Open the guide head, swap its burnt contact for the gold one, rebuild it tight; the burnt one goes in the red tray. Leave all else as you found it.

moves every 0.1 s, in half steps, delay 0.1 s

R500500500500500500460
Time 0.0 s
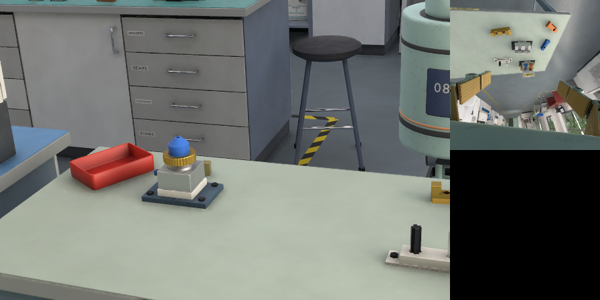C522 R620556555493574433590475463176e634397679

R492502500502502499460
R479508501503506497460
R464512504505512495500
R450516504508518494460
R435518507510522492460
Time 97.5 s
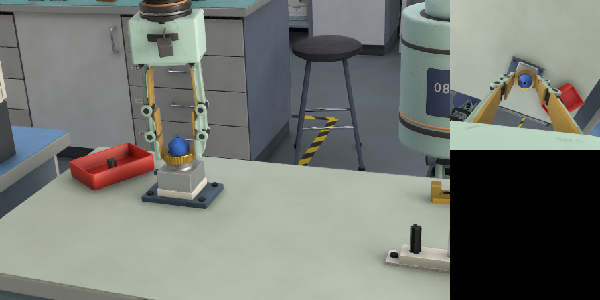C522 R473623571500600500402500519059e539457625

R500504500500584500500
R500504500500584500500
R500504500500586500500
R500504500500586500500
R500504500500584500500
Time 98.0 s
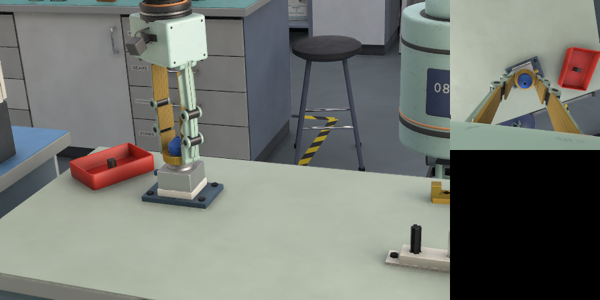C522 R473623571500600500450500587059e539457625

R500504500500584500500
R500504500500584500500
R500504500500584500500
R500504500500584500500
R500504500500584500500
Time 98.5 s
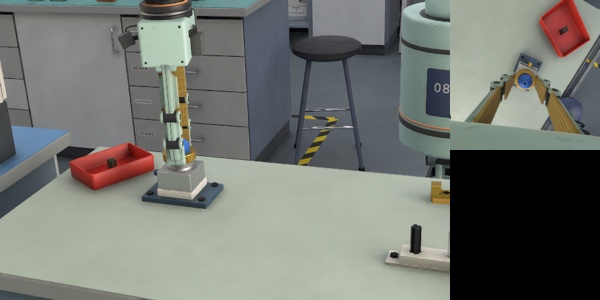C522 R473623571500600500524500597059e539457625

R500504500500584500500
R500504500500586500500
R500504500500584500500
R500504500500584500500
R500504500500584500500
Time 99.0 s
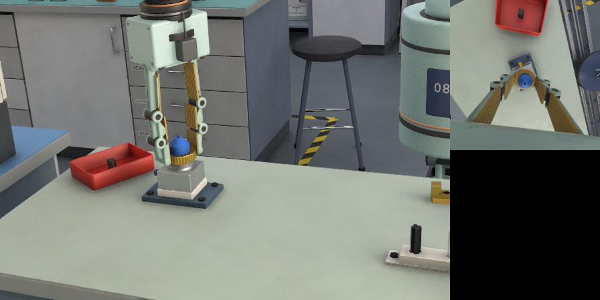C522 R473623571500600500581500559059e539457625

R500504500500584500500
R500504500500586500500
R500504500500586500500
R500504500500584500500
R500504500500584500500
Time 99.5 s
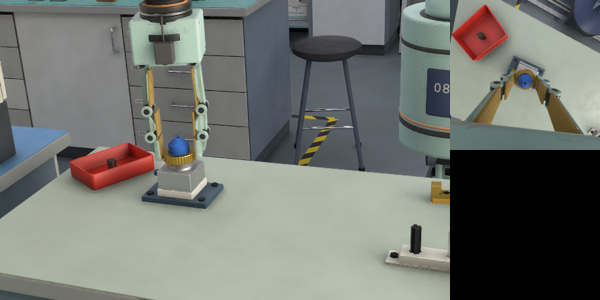C522 R473623571500600500599500485059e539457625

R500506500500574500512
R500506500500544500500
hold
hold
R500498500500488500500
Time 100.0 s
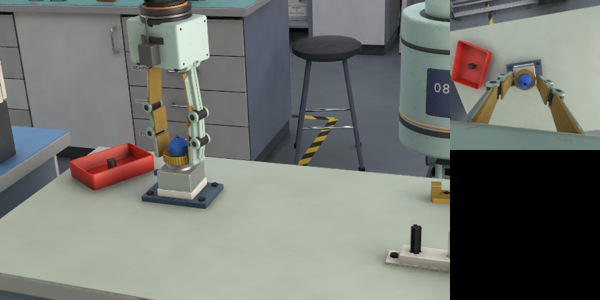C522 R473624571500600500580500439071e539457625

R500498500500458500500
R500500500500430500500
R500500500500418500500
R500500500500416500500
R500500500500416500500
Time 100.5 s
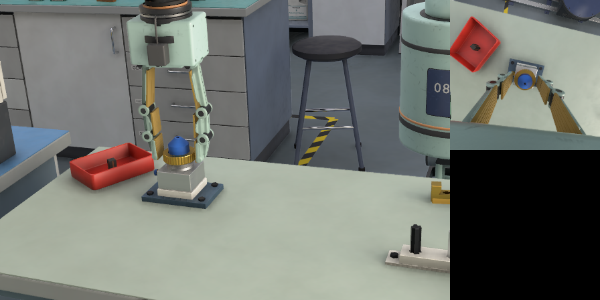C522 R473624571500600500598500478071e539457625

R500498500500418500500
R500500500500418500500
R500500500500416500500
R500500500500416500500
R500500500500416498500
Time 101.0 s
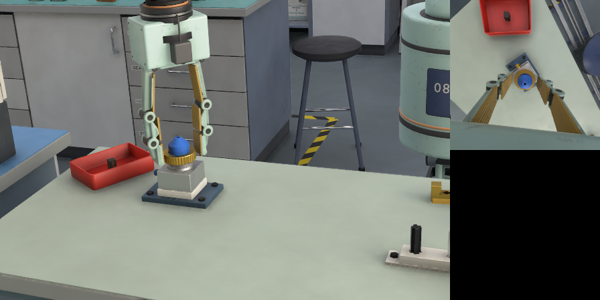C522 R473624571500600500585500553071e539457625

R500500500500418498500
R500500500500418500500
R500500500500416500500
R500498500500416500500
R500500500500418500500
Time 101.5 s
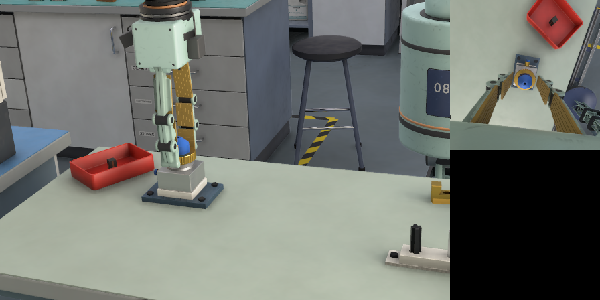C522 R473624571500600500524500597071e539457625

R500500500500418500500
R500498500500418500500
R500500500500416500500
R500500500500416500500
R500500500500418500500
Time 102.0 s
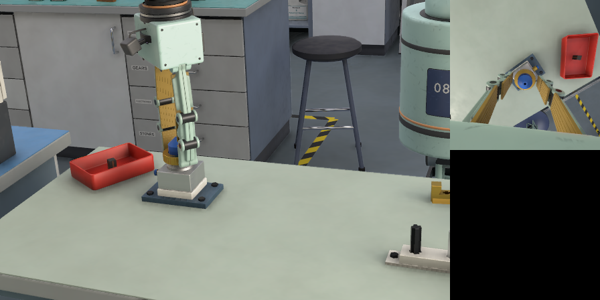C522 R473624571500600500449500586071e539457625

R500500500500418500500
R500498500500418500500
R500500500500416500500
R500502500500416500500
R500500500500418500500
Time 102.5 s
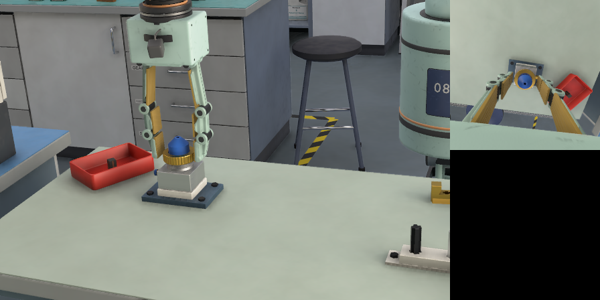C522 R473624571500600500403500526071e539457625

R500500500500418500500
R500500500500416500500
R500500500500416500500
R500500500500418500500
R500500500500418500500
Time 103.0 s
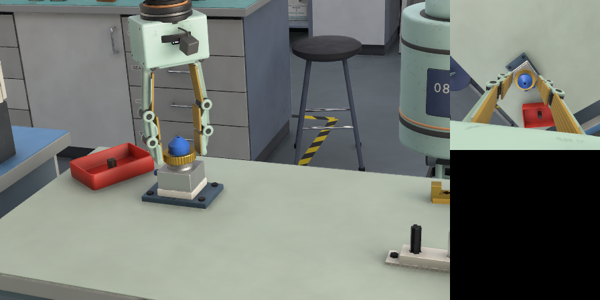C522 R473624571500600500413500451071e539457625

R500500500500416500500
R500498500500416500500
R500498500500416500500
R500500500500418500500
R500500500500418500500
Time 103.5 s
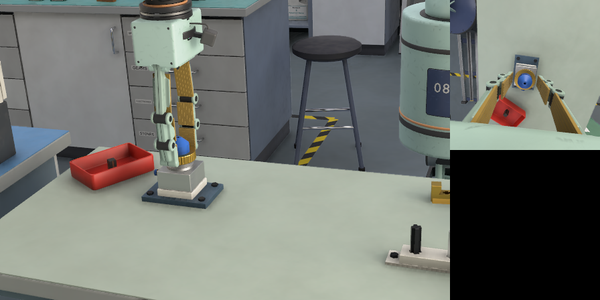C522 R473623571500600500472500404071e539457625

R500500500500418500500
R500500500500416500500
R500500500500432500500
R500500500500464500500
hold
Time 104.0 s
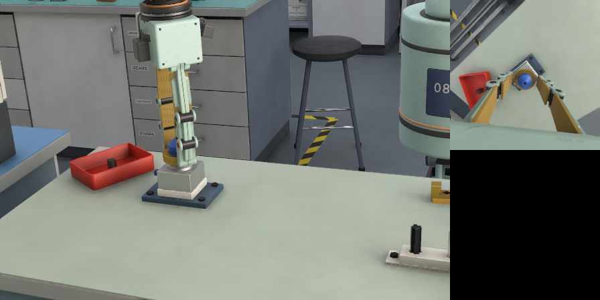C522 R473623571500600500546500411071e539457625

hold
R500500500500502500476
hold
hold
hold
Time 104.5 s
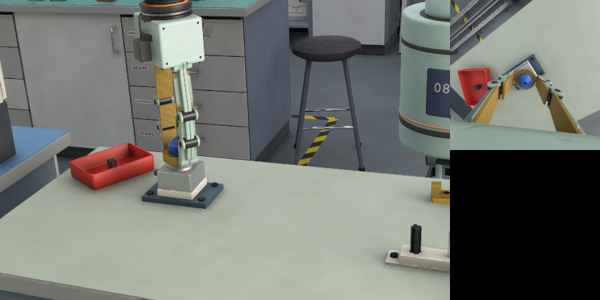C522 R473623571500600500547500411060e539457625

hold
hold
hold
hold
R500500500500534500500
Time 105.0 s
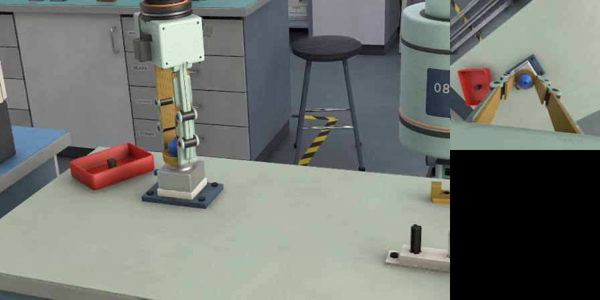C522 R473623571500600500546500411059e539457625

R500500500500568500500
R500500500500584500500
R500500500500584500500
R500500500500582500500
R500500500500582500500
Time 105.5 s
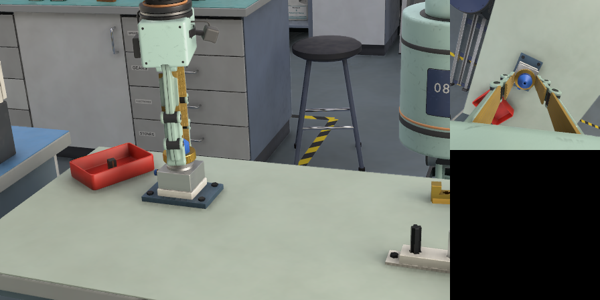C522 R473623571500600500478500403059e539457625

R500500500500582500500
R500500500500584500500
R500500500500584500500
R500500500500584500500
R500500500500582500500
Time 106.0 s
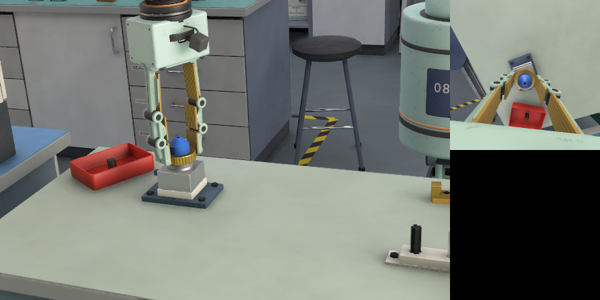C522 R473623571500600500420500440059e539457625

R500500500500582500500
R500500500500584500500
R500500500500584500500
R500500500500582500500
R500500500500584500500
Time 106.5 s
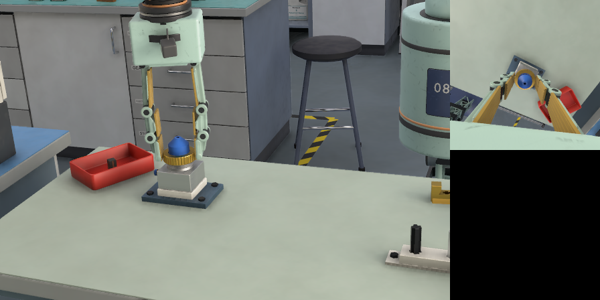C522 R473623571500600500401500512059e539457625

R500500500500584500500
R500500500500584500500
R500500500500582500500
R500500500500582500500
R500500500500584500500
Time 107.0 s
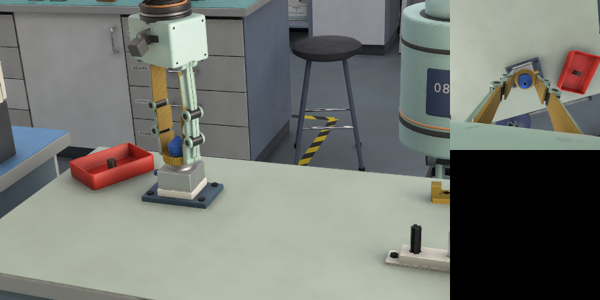C522 R473623571500600500443500582059e539457625

R500500500500584500500
R500500500500582500500
R500500500500582500500
R500500500500584500500
R500500500500584500500
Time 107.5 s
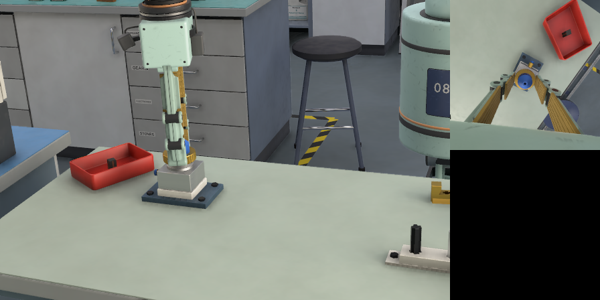C522 R473624571500600500509500600059e539457625

R500500500500584500500
R500500500500582500500
R500500500500582500500
R500500500500584500500
R500500500500584500500
